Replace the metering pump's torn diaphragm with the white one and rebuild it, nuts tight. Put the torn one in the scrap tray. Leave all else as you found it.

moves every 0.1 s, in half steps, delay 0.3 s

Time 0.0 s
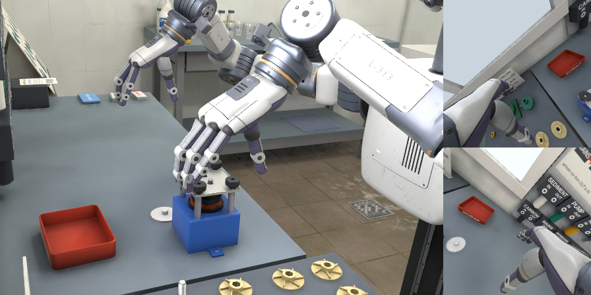C522 R464573497500600500408500460096t515488623i521606624m504606625r487607622l472604602e515569571 L504567396500600500592500540096t515512623i521394624m504394625r487393622l472396602e583549352

hold
R500496500 L500496500
R500488500e500488500 L500488500e500488500
R500474500e500474500 L500474500e500474500
R500460500e500460500 L500460500e500460500
R501450502e499454498 L500450500e498454501
R500444500e498450497 L500444500e498448501
R500446500e499450498 L500446500e500448500
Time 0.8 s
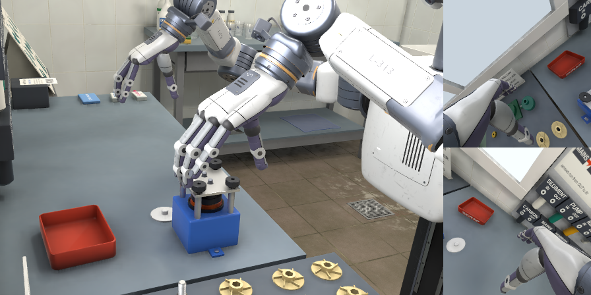C522 R464571497500600500408500460096t515488623i521606624m504606625r487607622l472604602e515567571 L504564396500600500592500540096t515512623i521394624m504394625r487393622l472396602e583547352

R500450500e500450500 L500450500e500450500
R500452500e500450500 L500452500e500452500
R500454500e500454500 L500456500e500454500
R500452500e500452500 L500454500e500454500
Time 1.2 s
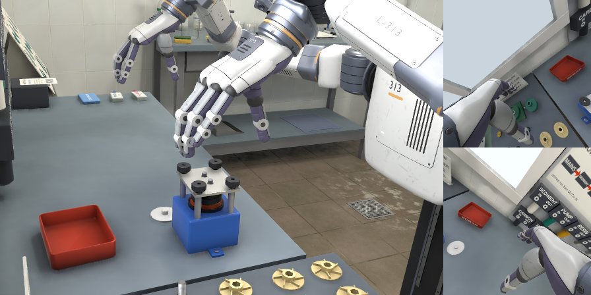C522 R464560497500600500408500460096t515488623i521606624m504606625r487607622l472604602e514557571 L504553396500600500592500540096t515512623i521394624m504394625r487393622l472396602e583537352

R500454500e500452500 L500454500e500454500
R500458500e500456500 L500456500e500456500
R500458500e500458500 L501456502e500456500
R500458500e500456500 L500456500e500456500
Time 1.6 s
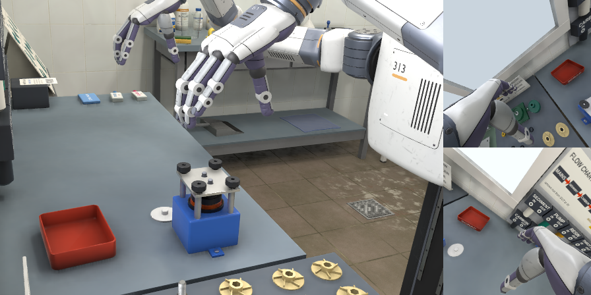C522 R464550497500600500408500460096t515488623i521606624m504606625r487607622l472604602e514547571 L504544395500600500592500540096t515512623i521394624m504394625r487393622l472396602e583527352

R500454500e500454500 L500454500e500456500
R500456500e500456500 L500458500e500458500
R500462500e501460502 L500464500e502460499
R500476500e502466503 L500476500e502466496
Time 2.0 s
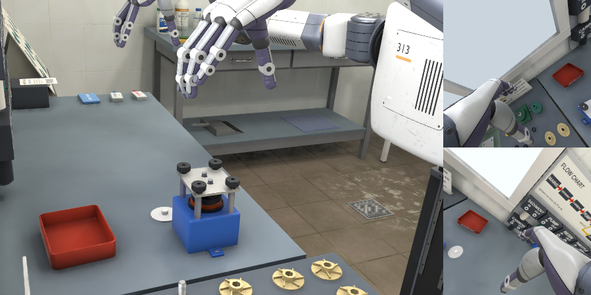C522 R464541497500600500408500460096t515488623i521606624m504606625r487607622l472604602e514538571 L504534396500600500592500540096t515512623i521394624m504394625r487393622l472396602e583518352

R500490500
hold
hold
hold
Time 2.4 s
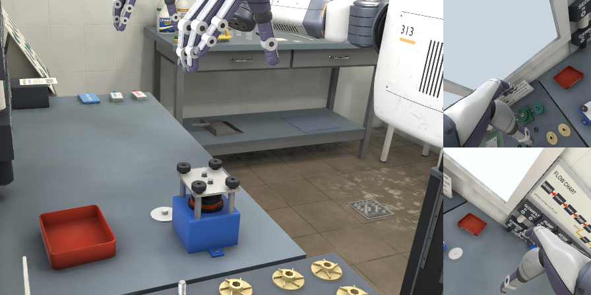C522 R464534497500600500408500460096t515488623i521606624m504606625r487607622l472604602e515530571 L504527396500600500592500540096t515512623i521394624m504394625r487393622l472396602e583510352

hold
hold
B500504500
L500498500 B500516500
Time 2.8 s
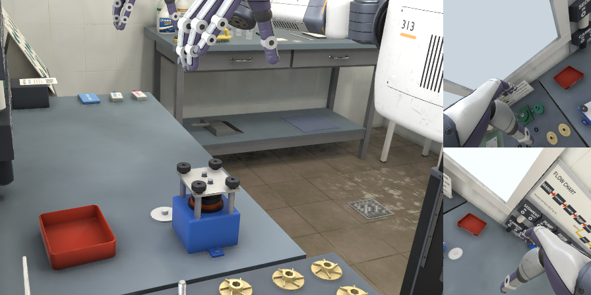C522 R464534497500600500408500460096t515488623i521606624m504606625r487607622l472604602e515529571 L504527395500600500592500540096t515512623i521394624m504394625r487393622l472396602e583509352

B500533500
B500546500
B500553500
B500550500
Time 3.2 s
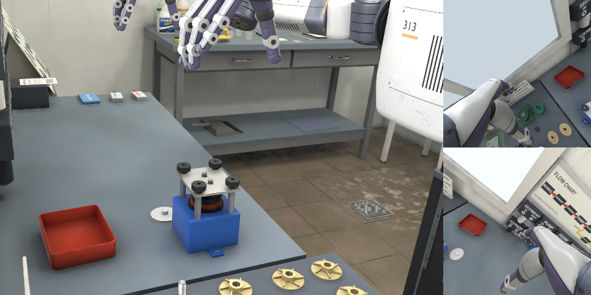C522 R465534495500600499408500460096t515488623i521606624m504606625r487607622l472604602e516529569 L505527394500600499592500540096t515512623i521394624m504394625r487393622l472396602e584509349

B500540500
B500523500
hold
hold
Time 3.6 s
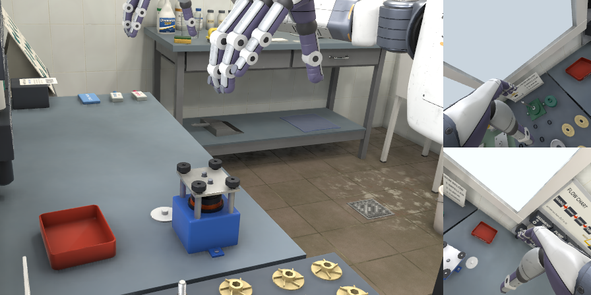C522 R475533472500600500408500460096t515488623i521606624m504606625r487607622l472604602e524529550 L515527371500600501592500540096t515512623i521394624m504394625r487393622l472396602e592509331

hold
hold
hold
hold
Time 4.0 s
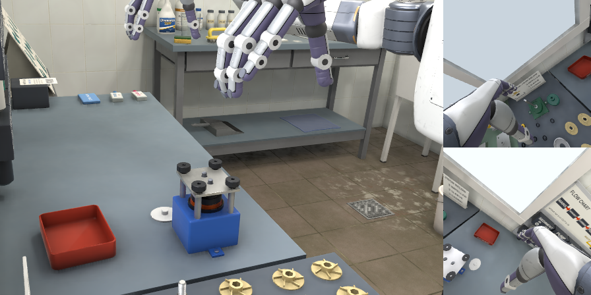C522 R475534471500600500408500460096t515488623i521606624m504606625r487607622l472604602e526529545 L515527370500600500592500540096t515512623i521394624m504394625r487393622l472396602e595509325

hold
hold
hold
Rr500499500
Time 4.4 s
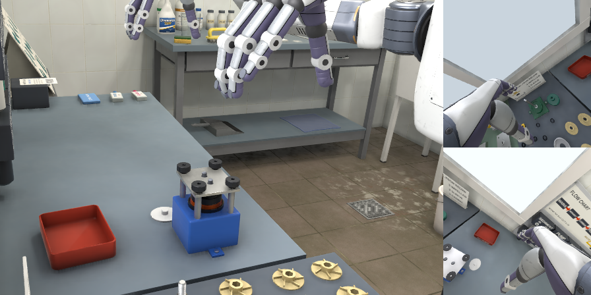C522 R476533470500600500408500460096t515488623i521606624m504606625r487607622l472604602e526529545 L516527369500600500592500540096t515512623i521394624m504394625r487393622l472396602e595509326

Ri501500500m501500500r500482501l500495503
Ri502500500r501452490l503467506
Ri502500500m502500500r502438461l507440489
Rr502457450l507444460
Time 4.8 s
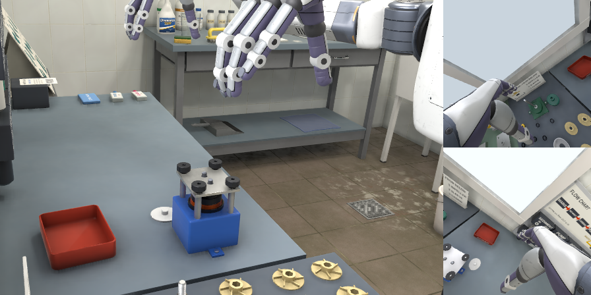C522 R475534471500600500408500460096t515488623i521606624m504606625r487605622l472604602e526529545 L515527370500600500592500540096t515512623i521394624m504394625r487393622l472396602e595509326

Rr501484462l502472455
Rr501498481
Rl501500492
Rt500504501i500494501m500495500r500500496l501500496
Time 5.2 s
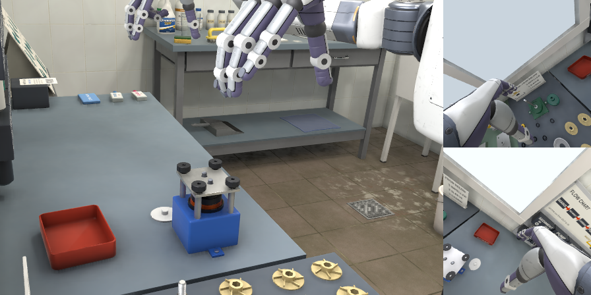C522 R475534471500600500408500460096t515488623i523606624m506606625r489540579l478538579e526529545 L515527370500600500592500540096t515512623i521394624m504394625r487393622l472396602e595509325

R505508497500510500500t500512501i500485501m500488500
R511518495500522500500t500512501i501486501m500488500
R523536487500542500500t500513500i501489500m500488500r500500499l500500499
R533552480500564500500t500512500i500489500m500488500
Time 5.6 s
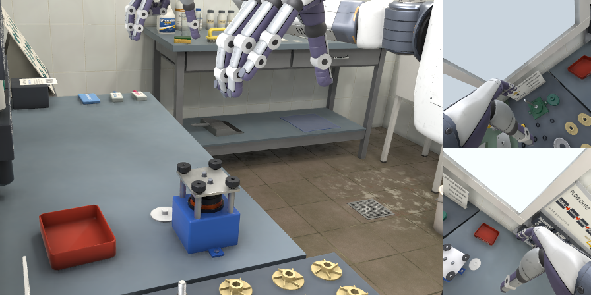C522 R475534471500600500408500461096t515490624i523601625m506603625r490540567l479539561e526529545 L515527369500600500592500540096t515512623i521394624m504394625r487393622l472396602e595509325

R543568471500584500500t500513500i500489500m500488500e476488461
R547576470500596500500t500513500i500489500m500488500e468468449
R544570472500592500500t500511500i500488500m500488500e470450445 Le500502500
R541566475500584500500t500510500i500494500m500489500e474432440
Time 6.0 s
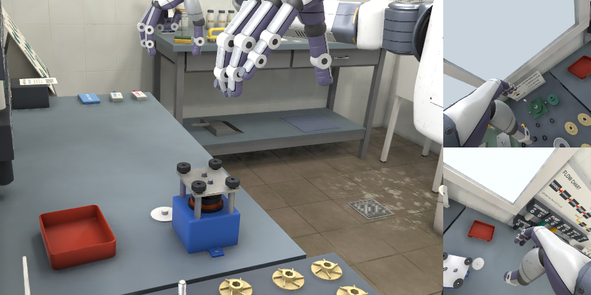C522 R481542468500600500400500494063t515507624i524584626m506587625r490540566l479539560e525531543 L516527370500600500592500540096t515512623i521394624m504394625r487393622l472396602e595509326

R538560477500578500500t500502500i500495500m500495500e480414439
R542568476500586500500t500502500m500497500e481416421
R546574476501596497500t500503499i500496499m500498499e480436407
R544572475502594499500t501515497i499492498m500492498r500501498l500500498e483456407
